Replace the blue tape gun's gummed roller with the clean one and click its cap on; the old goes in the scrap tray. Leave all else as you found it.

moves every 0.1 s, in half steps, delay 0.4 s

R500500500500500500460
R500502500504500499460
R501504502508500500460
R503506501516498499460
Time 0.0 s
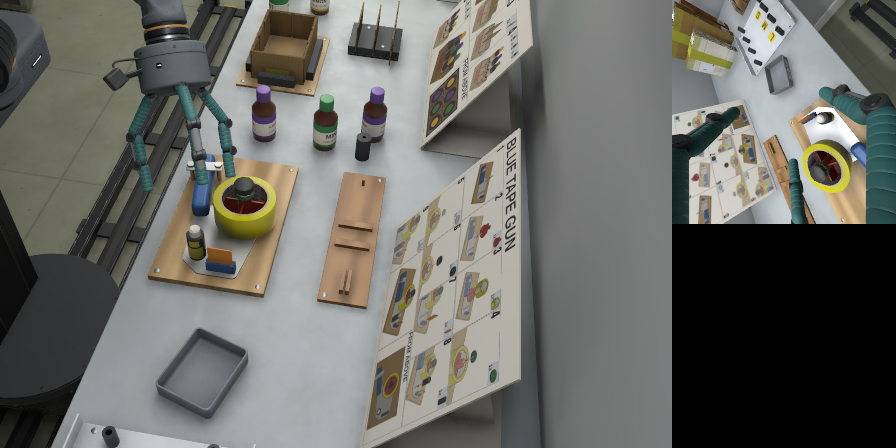C547 R451677428521573435404527499128e392584469

R503508503526498496460
R504510505534500494460
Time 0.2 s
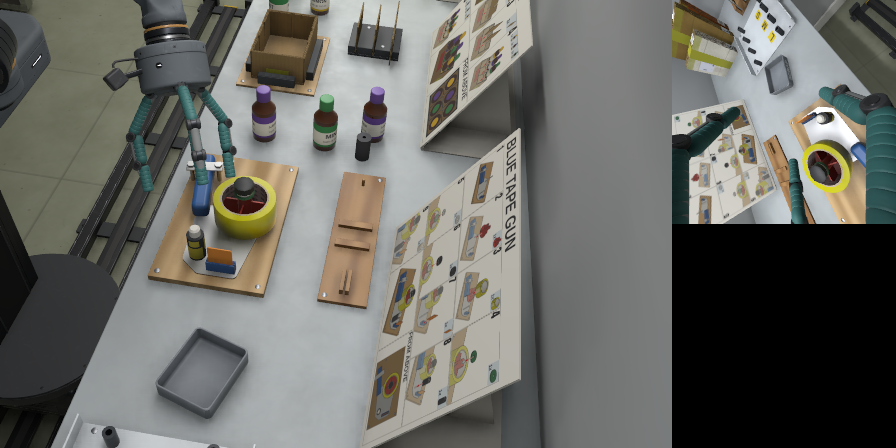C547 R451677428521574436404527499123e392584469

R506512505536498495460
R508512506538498494460
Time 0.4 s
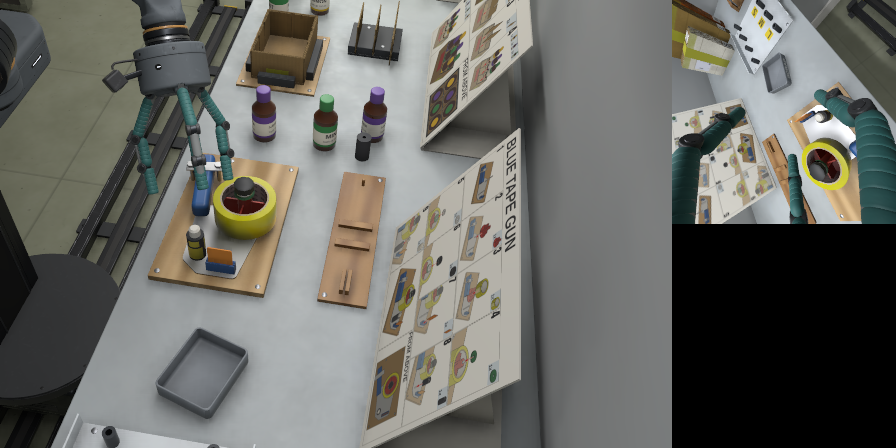C547 R452678429522577440404527500107e390583467

R508512506539498496460
R506512506537500499462
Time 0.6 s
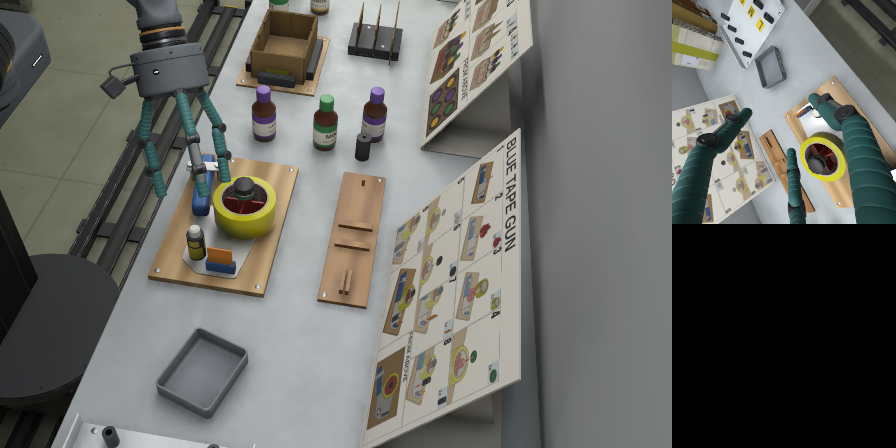C547 R452679429523583450404529504089e387583464

R507516508537500499500
R506520506533502504500
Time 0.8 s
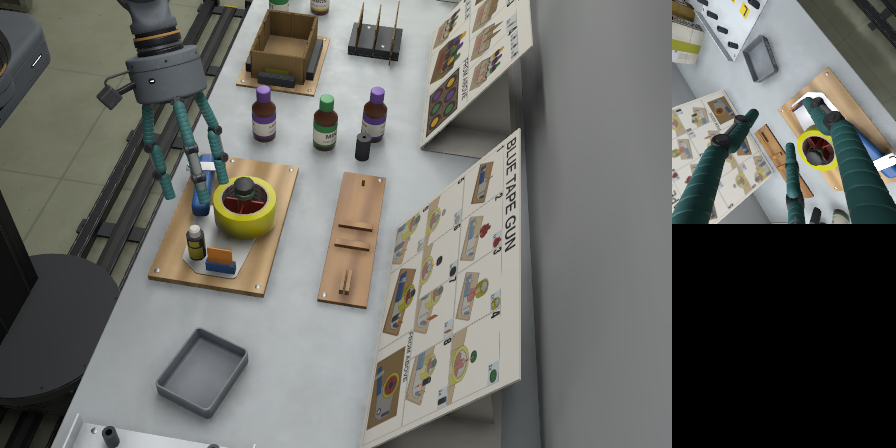C547 R452680430525589462405530507070e385583460

R501524502523502514500
R489528499518504524500
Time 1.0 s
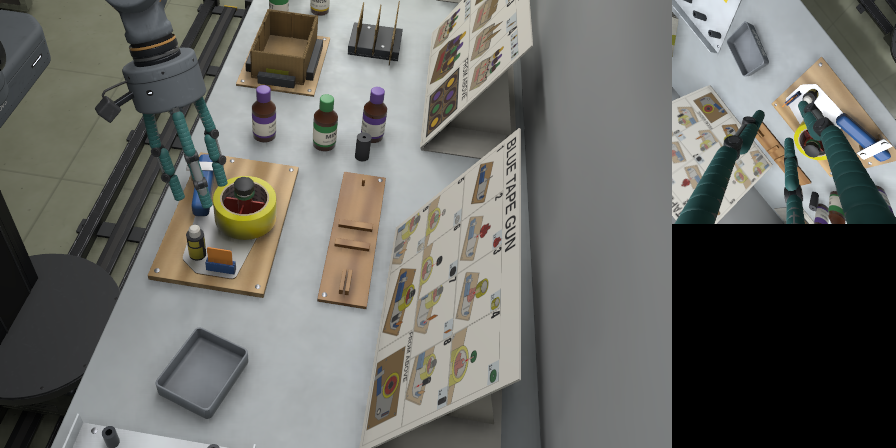C547 R453682430525593474405529511052e384583457

R480530496517506526500
R477524495514506525500
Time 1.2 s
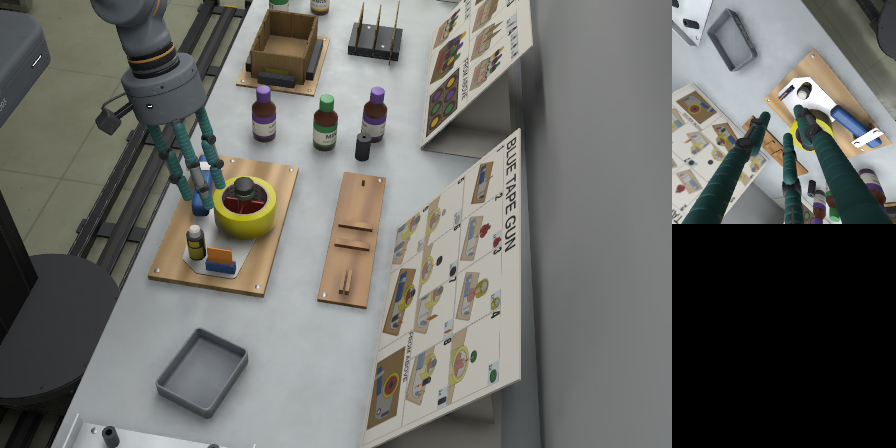C547 R454684431524596485405526516034e386584453

R479518494510504518500
R487510498506502511500
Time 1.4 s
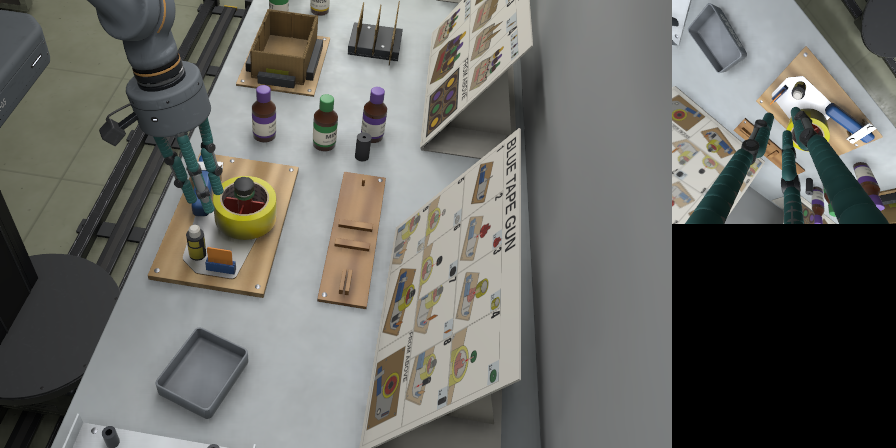C547 R453687431516598492403517518032e391587450

R493506498502500506500
hold
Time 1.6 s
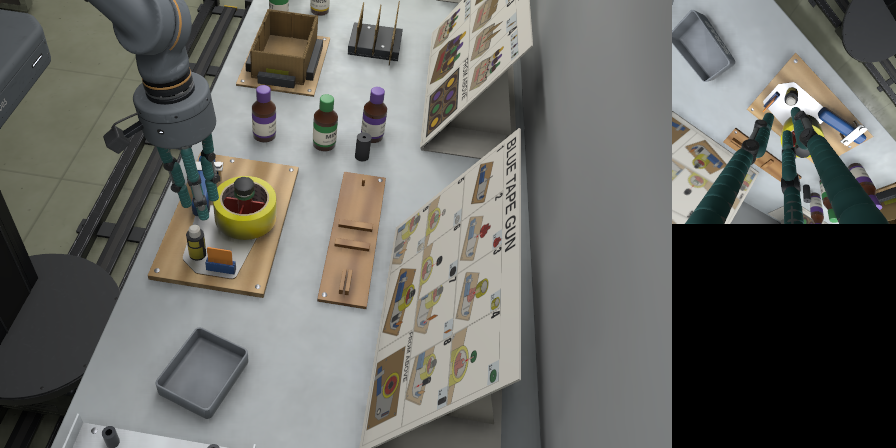C547 R450689430506600497403507521032e395589448

R499502498501500502500
hold
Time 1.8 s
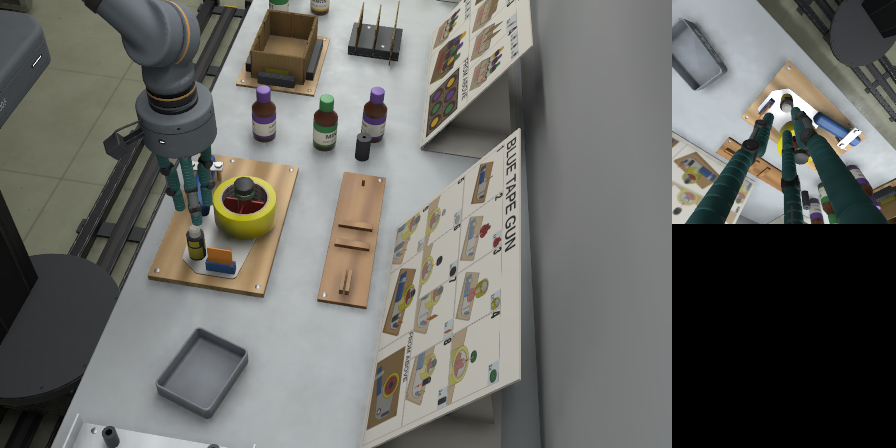C547 R449691430502600500403502522032e397591447

hold
hold
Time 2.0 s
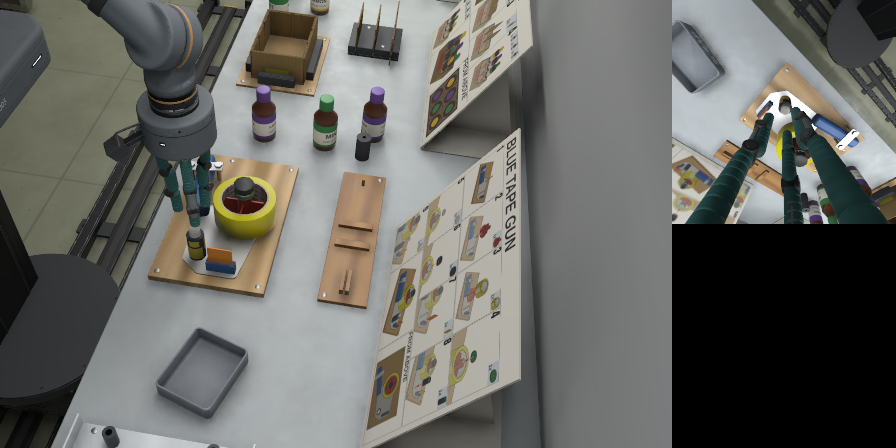C547 R448691430501600500402501522032e398591447

R498516501
R496534501
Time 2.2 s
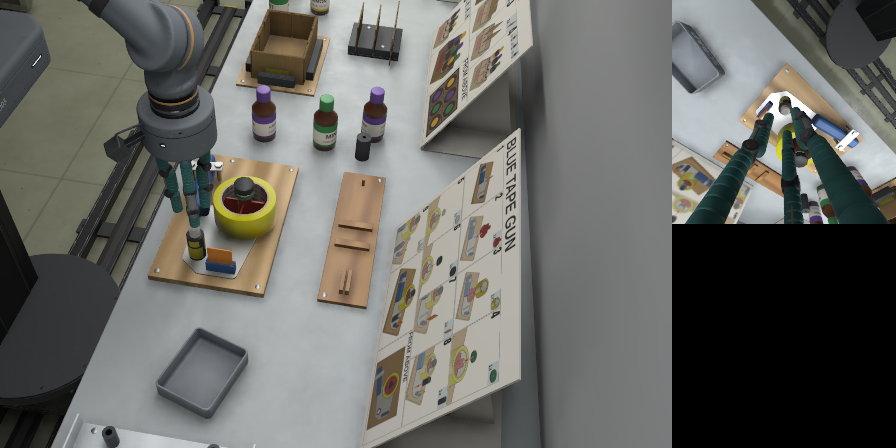C547 R448691430500600500403500522032e398591446

R497546503
R499548503500500500467
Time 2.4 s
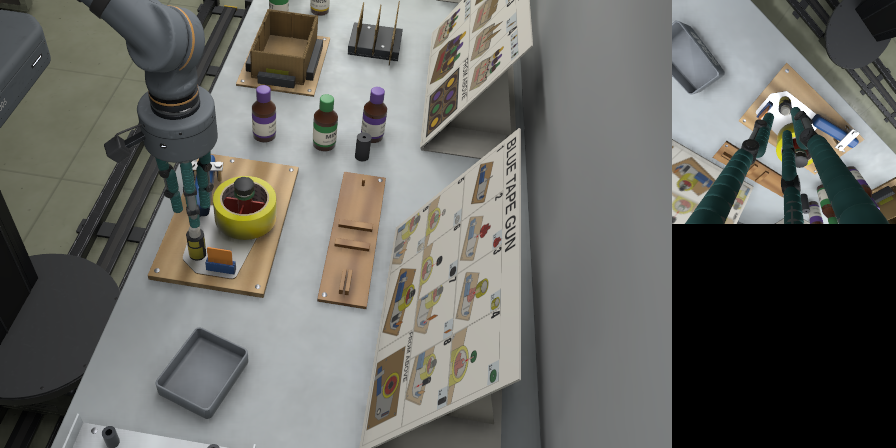C547 R448691430500600500403500522032e398591446

R500538500
R500522500
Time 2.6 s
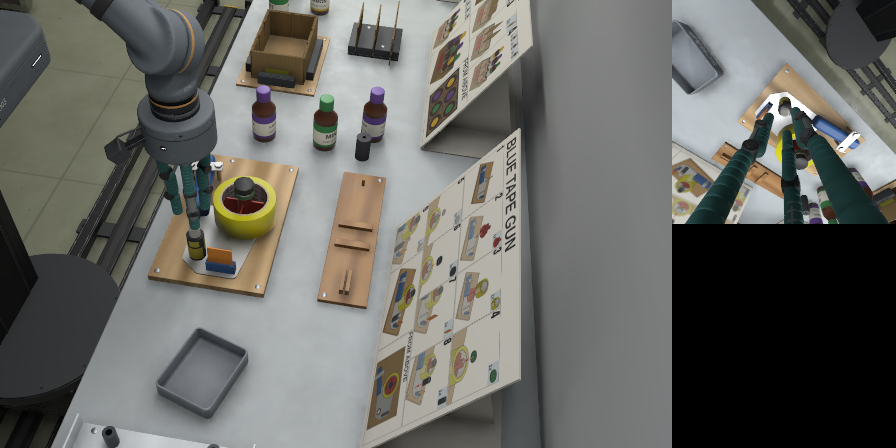C547 R448694430500600500402500522032e399592446

R500510500
hold
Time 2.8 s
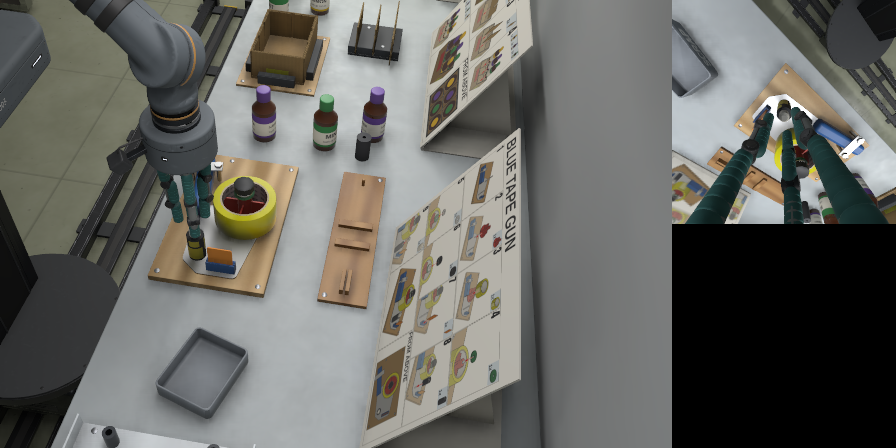C547 R448700430500600500402500522032e401594445

hold
hold
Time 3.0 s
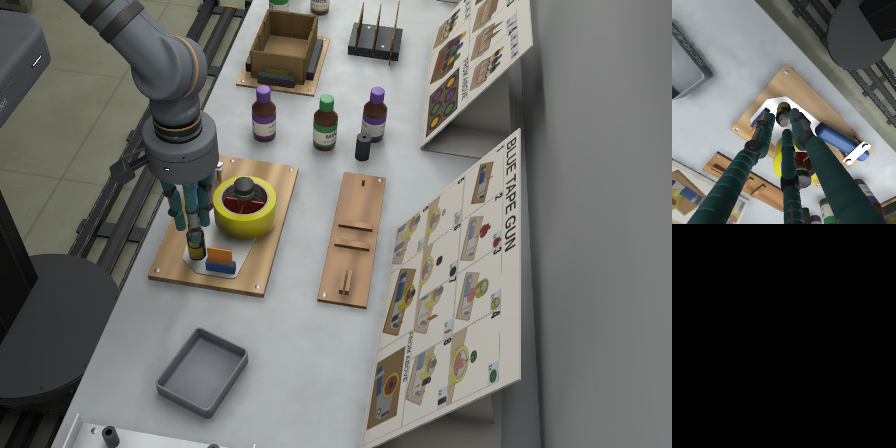C547 R448702430500600500402500522020e402595445

hold
R500490500
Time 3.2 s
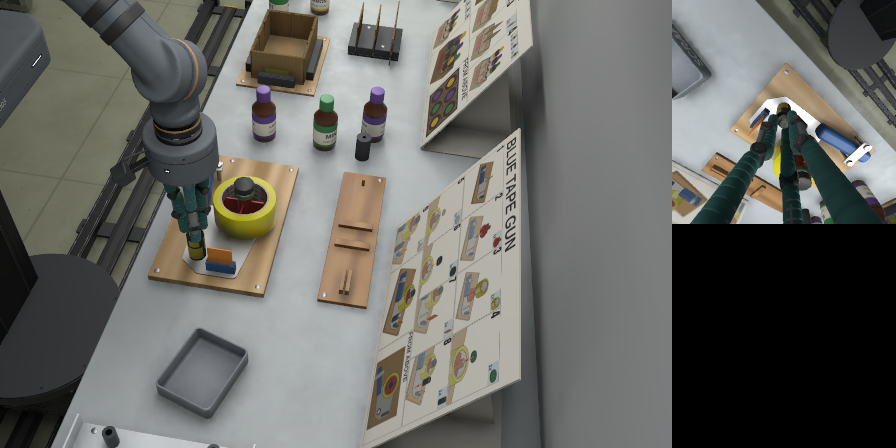C547 R448703430500600500402500522017e402595445

R498480501500502500500
R497470503500506500500
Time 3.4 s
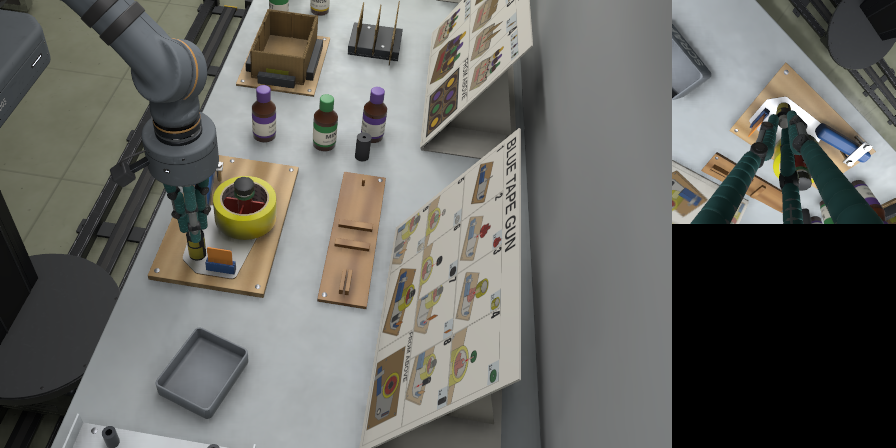C547 R448703430500600500402500522017e402595445

R492472509500512500500
R477484526500520500500
R459502544501526502500
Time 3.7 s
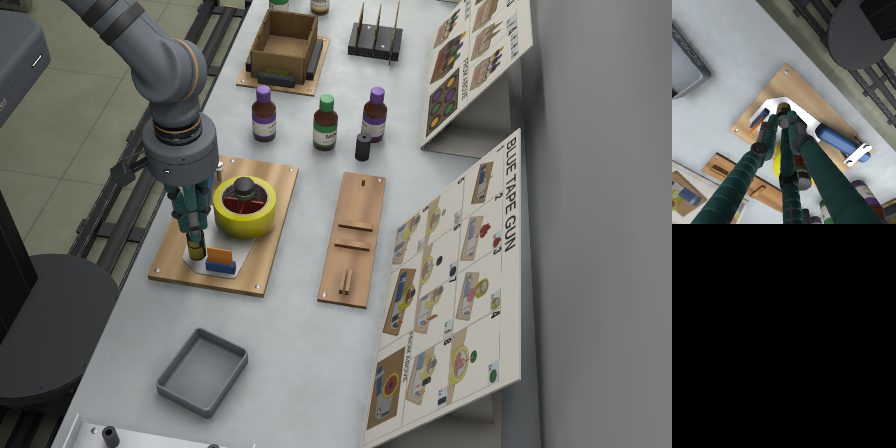C547 R448702430500600500402500522017e401594445

R456524552501530502500
R460546546501532502500
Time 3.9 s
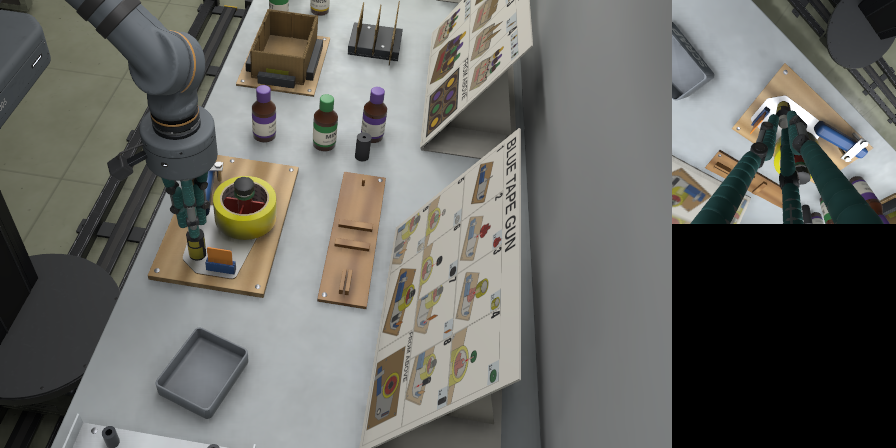C547 R447698431500600500403500525017e400592446

R477564526500530500500
R490568509502526499500
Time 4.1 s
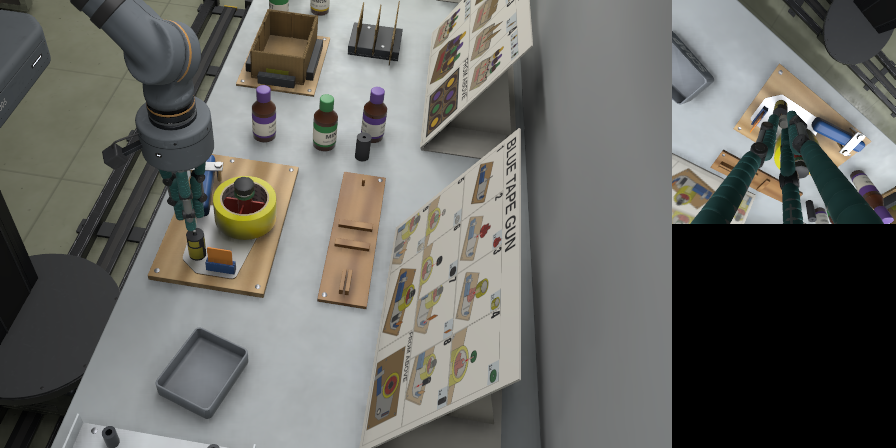C547 R444697434500600500406500533017e396590449

R498554501502518499500
R499536498500512500500
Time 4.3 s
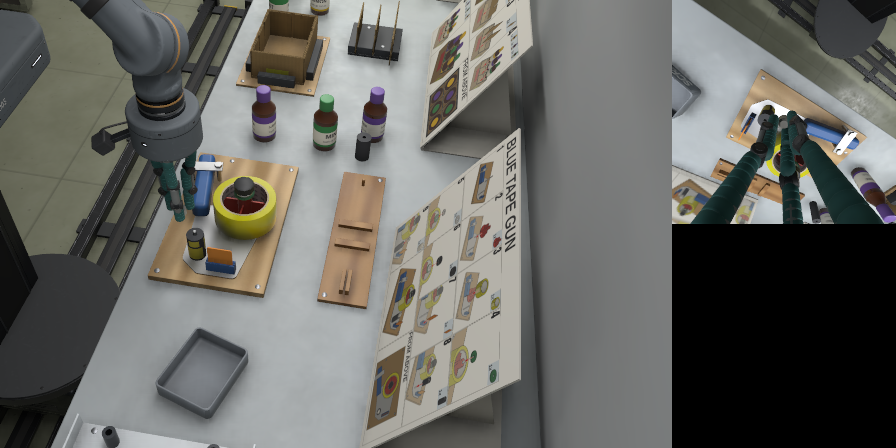C547 R439701440500600500410500544017e396589451

R500524500
R500516500500500500513
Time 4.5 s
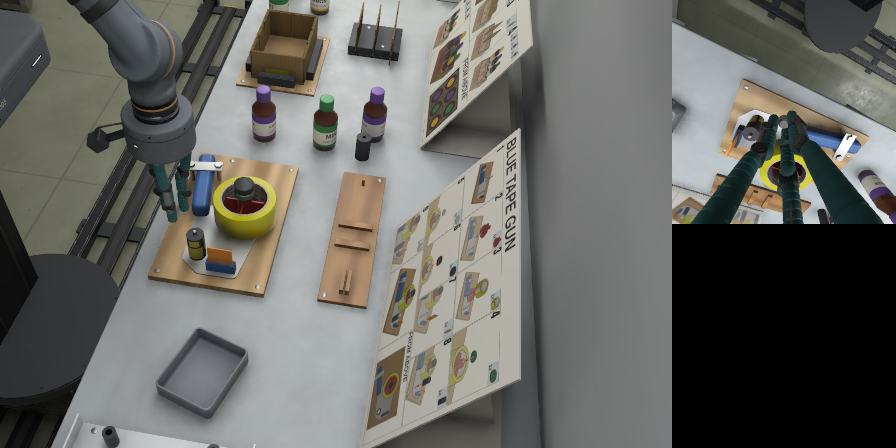C547 R437708442500600499415500553017e400591451

R500510500
hold
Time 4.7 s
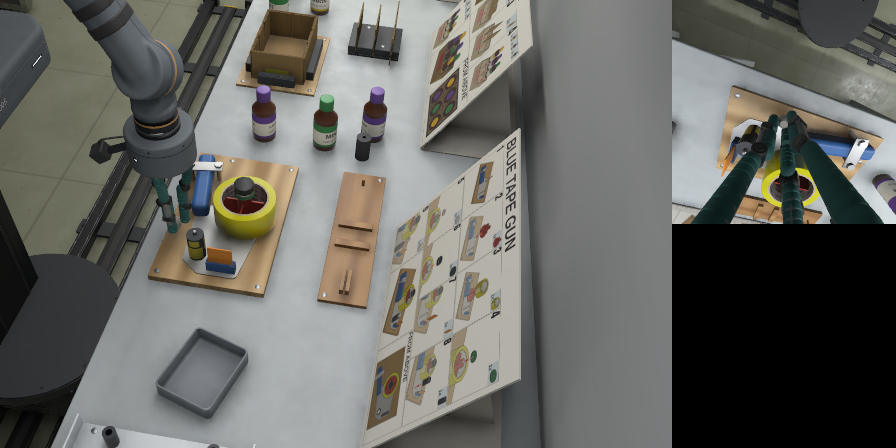C547 R437713442500600500419500558017e402593450

hold
hold
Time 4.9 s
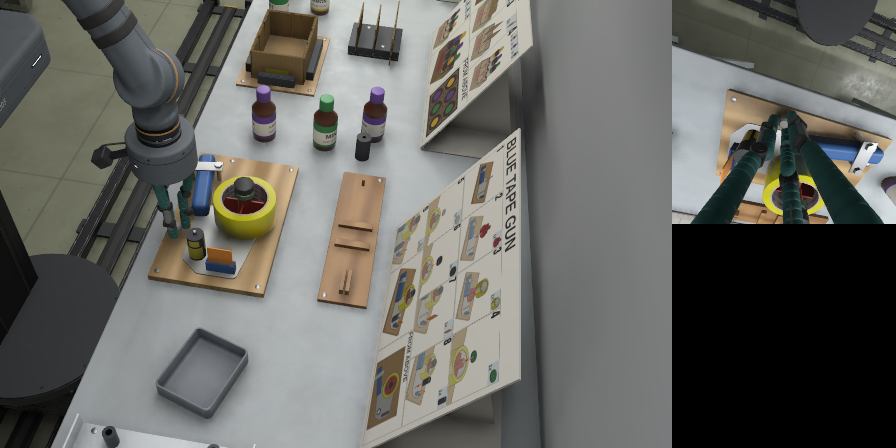C547 R437716442500600500420500560017e404594450

hold
hold
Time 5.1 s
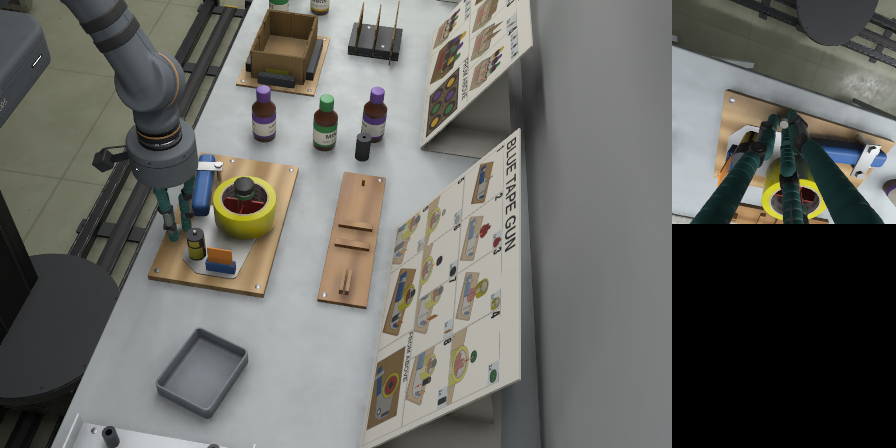C547 R437716442500600500419500559024e404594449

hold
R500484500
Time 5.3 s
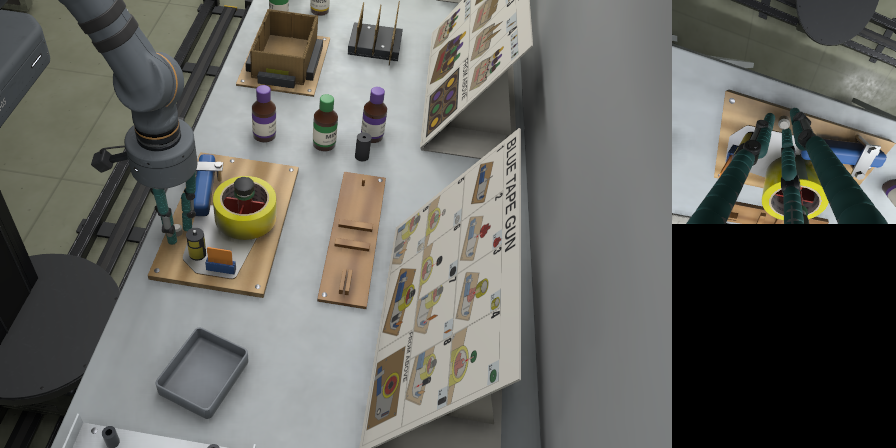C547 R437716442500600500419500559029e404594449

R502464499499500498500
R502440499495496491500
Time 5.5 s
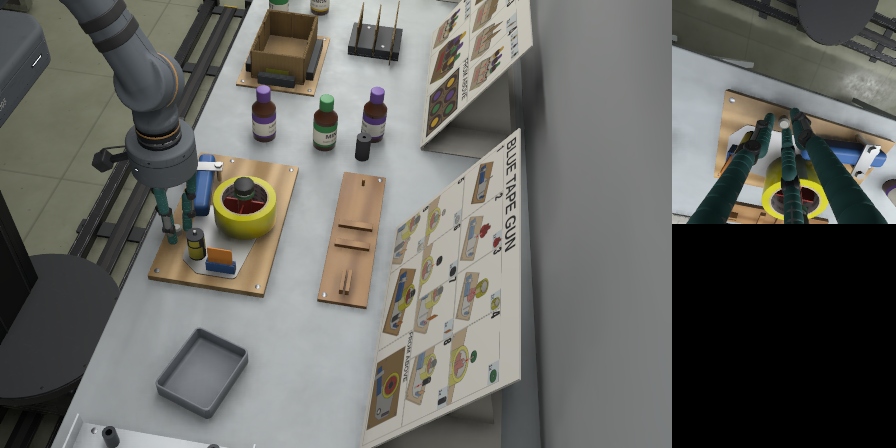C547 R437716442500600500419500559029e404594449

R501426497491490484500
R509430482487486479500
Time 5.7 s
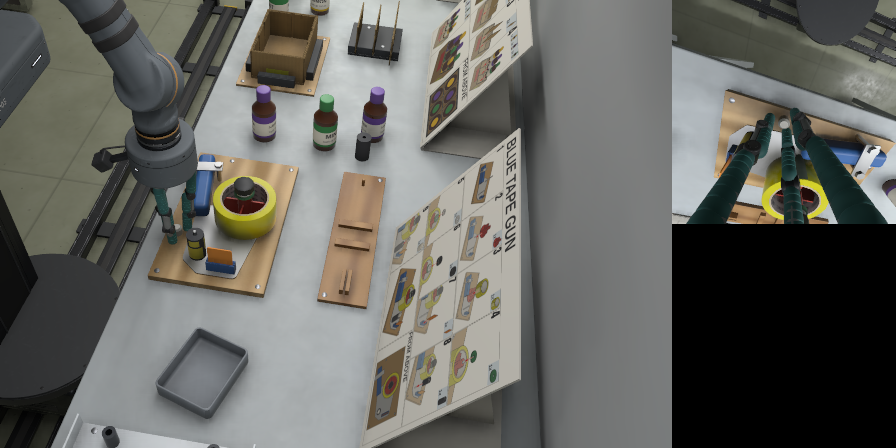C547 R437715442500600500419500559029e403594450

R521446466486486477516
R534484454486486477500
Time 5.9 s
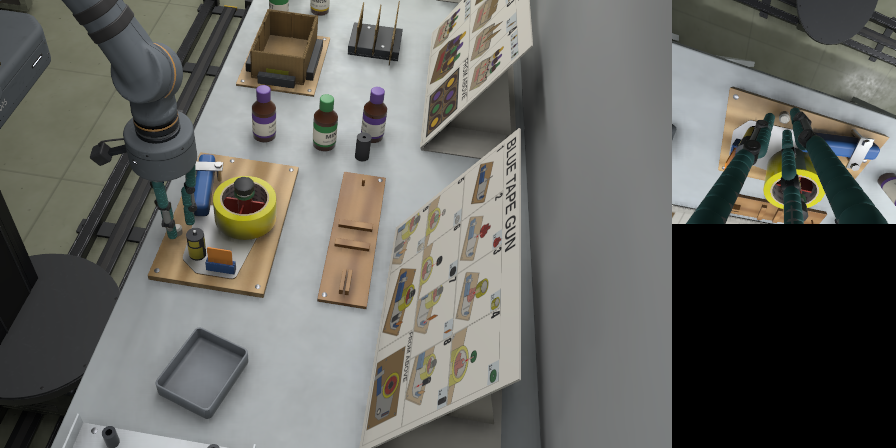C547 R438709442503600499419503558030e398590451

R538518448485488480500
R530538463487490485500
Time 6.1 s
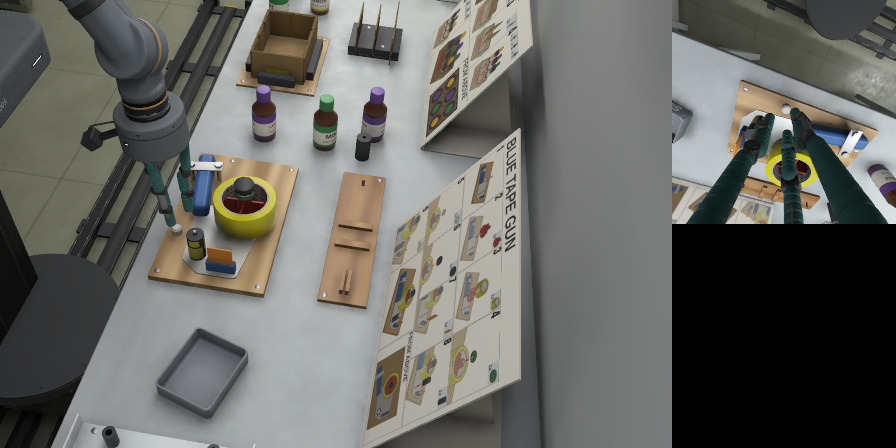C547 R438701440511599494417513554030e390586453

R522542483493494490460
R513534496496496495460
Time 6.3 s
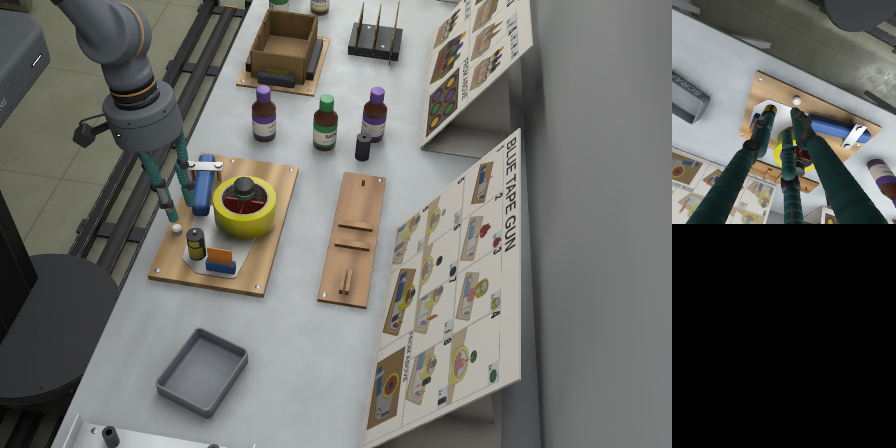C547 R442698436520597490415523548037e386585452

R508522498499500498460
R501510497500500500460
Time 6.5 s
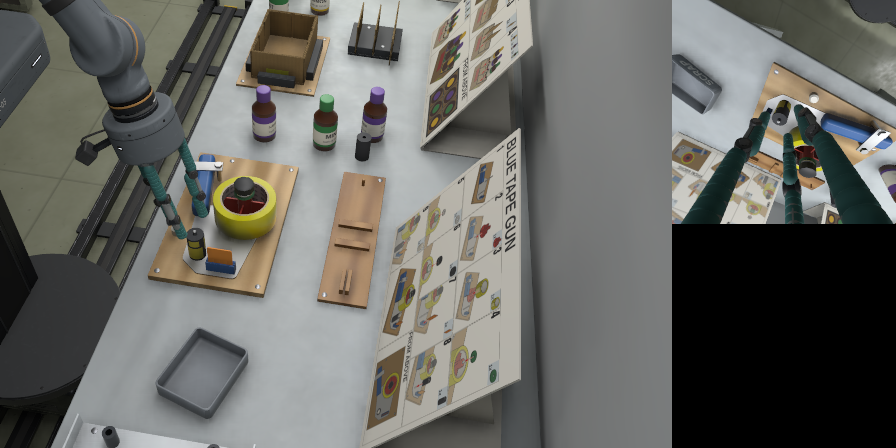C547 R445702431526596487415530544046e389586450

hold
hold
